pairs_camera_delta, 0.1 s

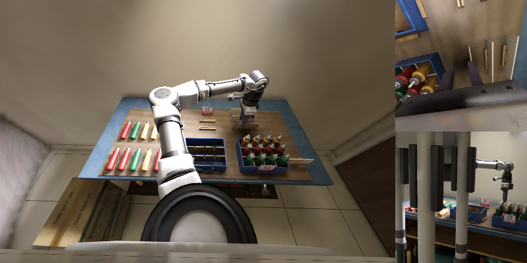R 231 -56 710, 1 62 79, 2 -79 62, 31. Base. Camera 1450, 0 -61 -79

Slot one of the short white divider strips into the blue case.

position x=+32 y=-14 z=+18 rotation rx=+0.3 ry=+0.0 rz=+0.0 | base forward=+0 left=+0 turn_left=+0.0
